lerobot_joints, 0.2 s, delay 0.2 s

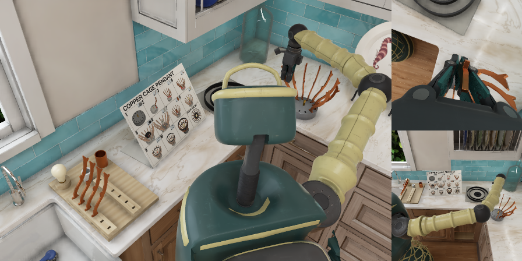R joints 113 52 62 67 -71 -85 -28, 880 -544 183, 2 4 -100, 63 -78 -1, 5. Torso joints 674. Base. Camera -445 257 1143, 72 -19 -66, -24 -97 1
{"j1.pos": 113.5, "j2.pos": 51.7, "j3.pos": 61.5, "j4.pos": 67.0, "j5.pos": -71.4, "j6.pos": -85.1, "j7.pos": -28.0, "grip.pos": 5, "t1.pos": 673.7, "forward.pos": 0.0, "left.pos": 0.0, "turn_left.pos": 0.0}

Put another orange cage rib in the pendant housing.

{"j1.pos": 111.5, "j2.pos": 50.4, "j3.pos": 61.2, "j4.pos": 61.9, "j5.pos": -70.7, "j6.pos": -84.0, "j7.pos": -34.7, "grip.pos": 0, "t1.pos": 673.8, "forward.pos": 0.0, "left.pos": 0.0, "turn_left.pos": 0.0}
